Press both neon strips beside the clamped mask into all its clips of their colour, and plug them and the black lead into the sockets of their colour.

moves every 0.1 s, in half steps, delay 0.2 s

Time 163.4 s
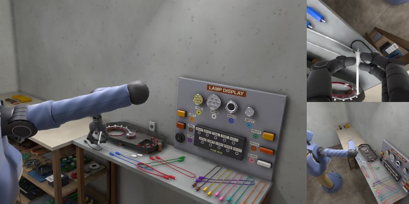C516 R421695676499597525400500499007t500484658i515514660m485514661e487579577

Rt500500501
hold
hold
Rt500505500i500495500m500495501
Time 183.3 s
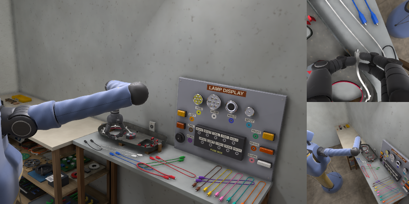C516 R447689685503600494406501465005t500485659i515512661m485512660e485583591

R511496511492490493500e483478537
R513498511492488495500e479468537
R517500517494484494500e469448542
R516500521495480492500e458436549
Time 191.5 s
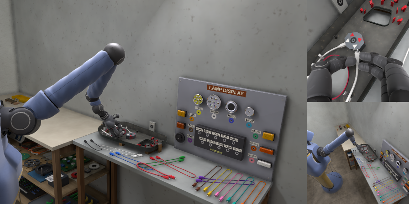C516 R455688703553580528499533406005t500485659i515513661m485512660e451538622

R499512512470498550500
R501514512473494546500
R501510512477490538500
R501508510484488531500
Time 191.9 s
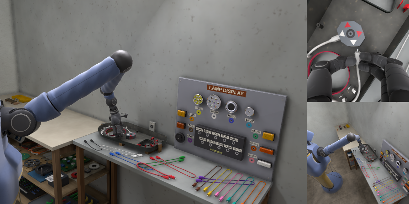C516 R454692706521598507490509401005t500485659i515513661m485512660e462546613

R500504506491490519500
R500502500495494510500
R498498498500498504500
hold
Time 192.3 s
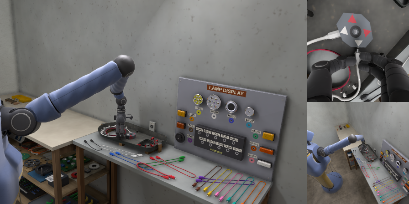C516 R454695708501600497497497400005t500485659i515513661m485512660e465553615

hold
R496492498498502502500
R494486496495506508500
R492476493493510518500
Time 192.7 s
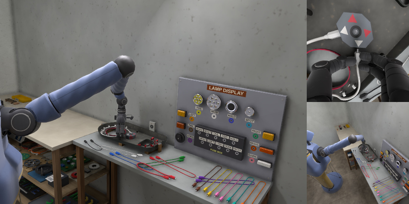C516 R454695708499600496497496400005t500485659i515513661m485512660e466553614

R495470490492514525500
R497466484494520530500
R501464480498528530500
R504466478500532526500e534524444
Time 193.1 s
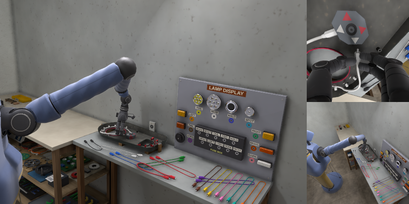C516 R453690706484598492489490401005t500485659i515513661m485512660e468555612

R504472476501532520500e518500449
R501476480501526512500e513500459
R501484486501518508500
R501492492
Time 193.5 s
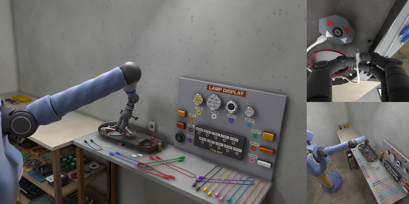C516 R453684702466594499469487406005t500485659i515513661m485512660e475559599

R498498496500502502500
hold
R498496498
hold
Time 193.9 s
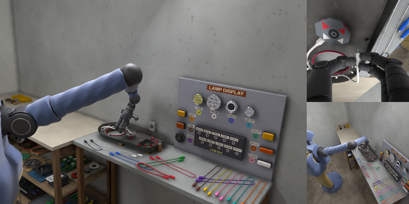C516 R453683701463593501464487408005t500485659i515513661m485512660e477560594

R498496494498504494500
R499498492497510488500
R499500488496520478500
R499504482494530467500
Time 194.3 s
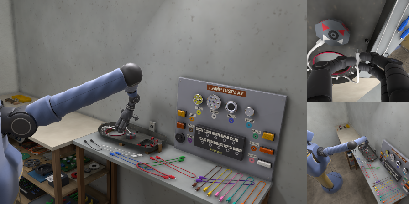C516 R453683701466594501461487409005t500485659i515513661m485512660e477560593

R500506478489532461500
R500510478485532459500e474480552
R501510482483528463500e469484568
R503506486482520469500e460478577
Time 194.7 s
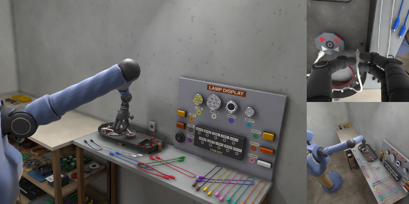C516 R454685697490600499440493420005t500485659i515513661m485512660e474555595

R501504490482512475500
R499502490480510476500
R499502490480508476500
R499502492478502474500
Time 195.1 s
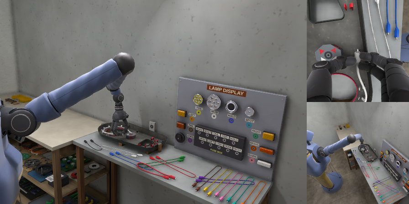C516 R456687694512598486429498430005t500485659i515513661m485512660e466549609

R499500492478498474500
R496500494478496476500
R496498496481494481500
R496498496485494487500
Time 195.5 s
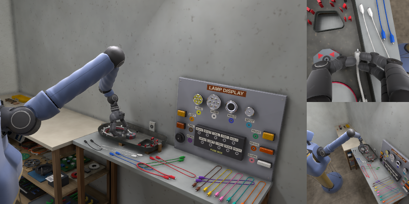C516 R456687692529591470428500431005t500485659i515513661m485512660e450543630

R496496496492496493500
R498496496
hold
hold
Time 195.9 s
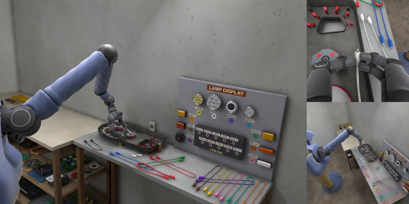C516 R456687692538585463430500428005t500485659i515513661m485512660e439542642

hold
R496496498
R494496496
R493494491498500498500
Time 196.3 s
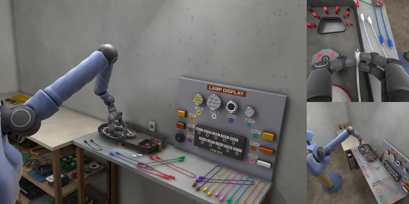C516 R456687692538585463430500428005t500485659i515513661m485512660e439542642

R489494487
R485492485498500498500
R485492485496500498500
R485492487496500498500
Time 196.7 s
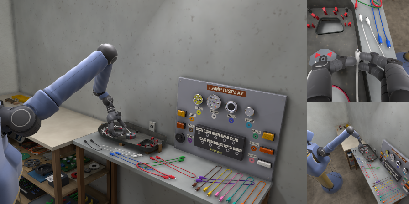C516 R454687690539584462430500428005t500485659i515513661m485512660e438541642

R485494487498500498500
R485494487498500498500
R485492489t500519485i500485492m500486493
R489494491
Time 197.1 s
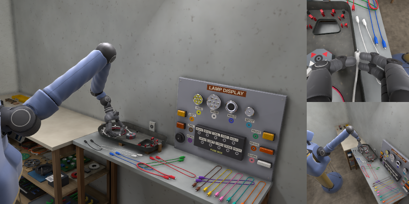C516 R451686688540583461430500428005t500485659i515513661m485512660e437540643

R492496493
R494496496
hold
hold
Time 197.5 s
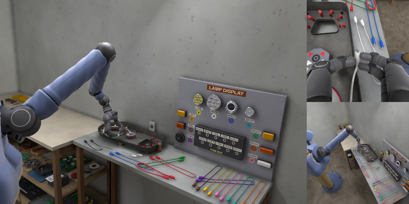C516 R449685687541582460430500428004t500485659i515513661m485511661e436539643

hold
R498494498500502500500
R498492498502502502500
R494488498506502504500
R490484497509502509500
R488480497511504511500e521486461
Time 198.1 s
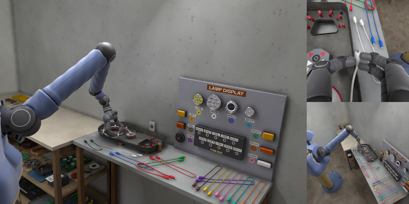C516 R449685687540583460430500429004t500485659i515513661m485511661e436539642

R488480497513504513500e509474461
R486478499513504513500e519482455
R486478499515504513500e540498447
R490482499513504513500
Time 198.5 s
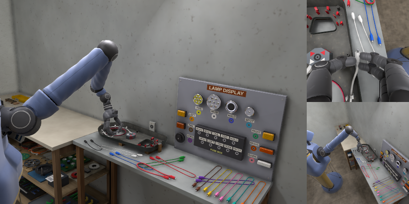C516 R447682687532588466428500431004t500485659i515513661m485512661e440535633

R492484497511504513500
R492488497509504509500
R494490500506502504500
hold
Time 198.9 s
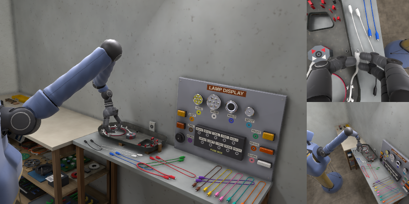C516 R445679687522594474426499433004t500485659i515513661m485512661e448534621

R496496498
hold
R498496498502500500500
hold
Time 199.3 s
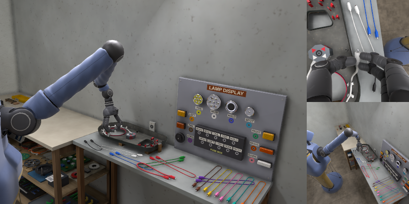C516 R444678687520595476425500434004t500485659i515513661m485512661e450534619

hold
R498500500500496500500
R500502504500492500500
R501504508500486500500
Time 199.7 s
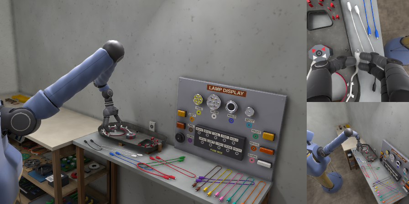C516 R444678687520595477425500434004t500485659i515513661m485512661e451534618

R501506510500480500500
R503506514500476498500
R505508516500474498500
R505510516500474498500
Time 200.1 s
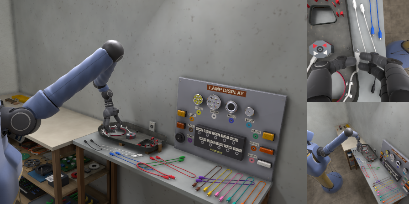C516 R445679689522595479432499426004t500485659i515513661m485512661e450534620

R507510515500476498500
R507510513500478498500
R505508512500480498500
R503506508500486498500
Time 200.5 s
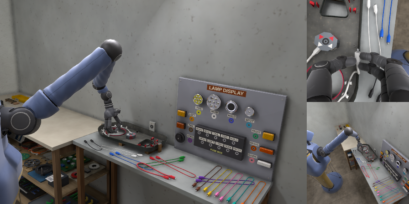C516 R446682693527595483448500415004t500485659i515513661m485512661e447534623

R502502504500490498500
hold
R498498498500500498500
hold
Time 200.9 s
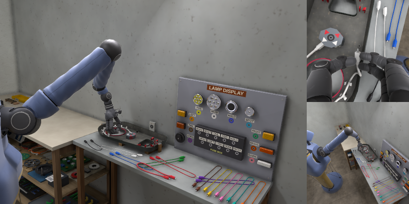C516 R448684696530594486458500409004t500485659i515513661m485512661e446534625

hold
R500498500502496502500
R502500502502492504500
R508502507501488508500
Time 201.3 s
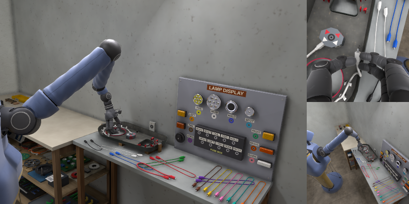C516 R448684696531594486459500409004t500485659i515513661m485512661e446534625

R513506509503484510500
R517510511505480512500
R517512513507478515500
R515514515505478516500
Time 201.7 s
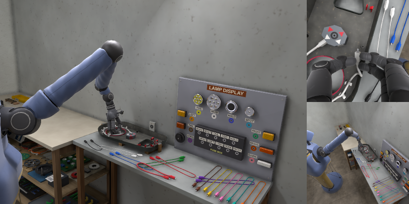C516 R450685697526596489467499406004t500485659i515513661m485512661e450536622

R511514519505480516500
R509514519505484516500
R507512519503486514500
R505514516503486512500
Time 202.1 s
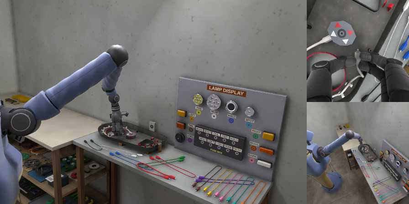C516 R453689702515599496483499401004t500485659i515513661m485512661e457541615

R503514514503488512500
R501512512503492510500
R499510508501494508500
R498506506502496506500
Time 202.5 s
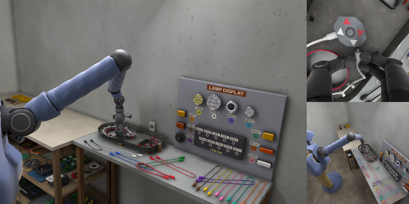C516 R454693706505600499494499400004t500485659i515513661m485512661e462546614

R498502502502498504500
hold
R498496498
hold
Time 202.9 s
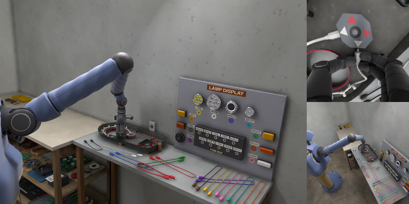C516 R454695708500600500497500400004t500485659i515513661m485512661e464549613

hold
R500494500500504506500
R502492500499510510500
R502494500
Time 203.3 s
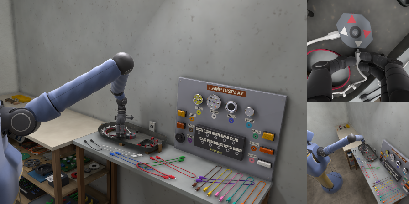C516 R454695708499600500497500400004t500485659i515513661m485512661e464549613

R500496498
R500496498
R502496498
R504496498
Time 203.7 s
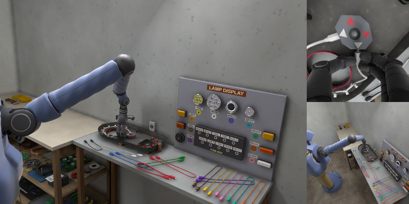C516 R455694708495600500493499400004t500485659i515513661m485512661e466551612

R504496498
R504496498
R504496498
hold
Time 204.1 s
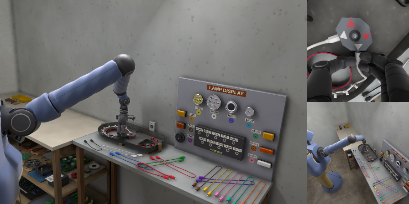C516 R456694708495600500493499400004t500485659i515513661m485512661e466551612

Rt500519486m500485491
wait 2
R500498496
hold
R500498496
R502498496
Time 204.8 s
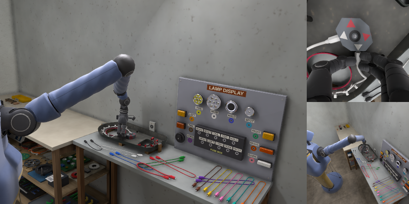C516 R456695708495600500493499400004t500485659i515513661m485512661e466551612

hold
hold
R504496496
R510496497
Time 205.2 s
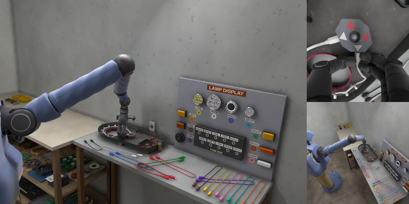C516 R456695708495600500493499400004t500485659i515513661m485512661e466551611

R512496497
R514496497
R514498497
R516498497t500518487i500484490m500485490
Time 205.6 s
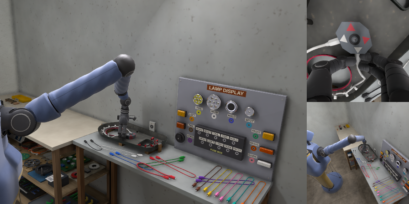C516 R458695708495600500493499400004t500485659i515513661m485512661e466552611

R522498498
R524498496
R524498496
R522498498
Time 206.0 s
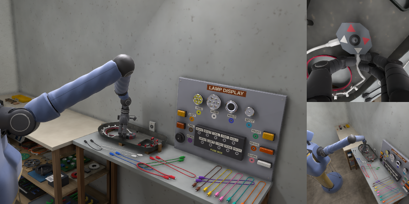C516 R458695708495600500493499400004t500485659i515513661m485512661e466552611

R514498497500500500500
R508498497
R504498496
R502498496
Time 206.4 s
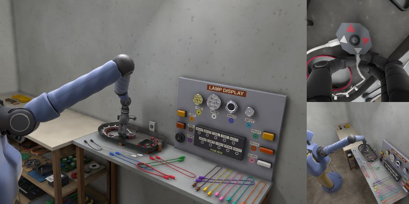C516 R458695708495600500493500400004t500485659i515513661m485511661e466552611

hold
hold
R496496496
R490496495
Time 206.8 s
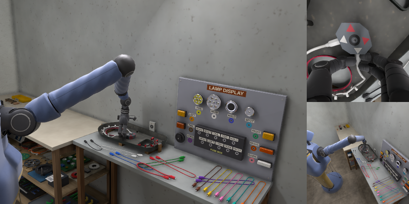C516 R458695708495600500492500400004t500485659i515512661m485511661e466552611

hold
R492496495
hold
hold
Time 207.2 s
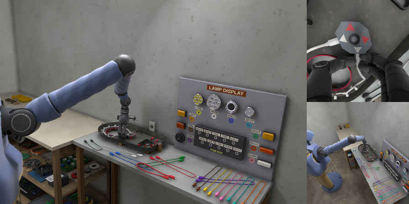C516 R458695708495600500493499400004t500485659i515512660m485511661e466552611

hold
hold
hold
hold
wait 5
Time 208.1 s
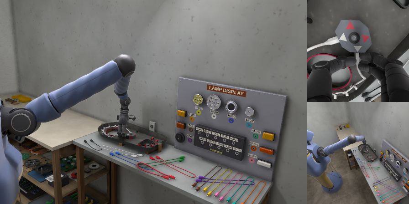C516 R457695708495600500493499400004t500485659i515512660m485511660e466552611

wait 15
Rt500517491i500486494m500487494
Rt500502505i500501505m500502505
R500498498t500479515i500526516m500527516
Rt500464516i500536517m500537516
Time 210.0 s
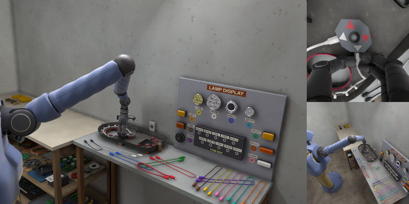C516 R457695708495600500493499400004t500485659i515512660m485511661e466552611

Rt500462512i500538512m500534511
R498506496t500471505i500532506m500525504
Rt500480501i500526503m500517501
Rt500483499i500522502m500508501
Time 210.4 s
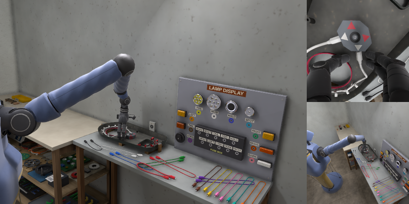C516 R457693708495600500493500400055t500461674i515535676m485540677e466551611

Rt500479501i500502502m500493500
Rt500501501i500490500m500481498
Rt500502502i500488500m500481498
R496514500t500499501i500493500m500492499
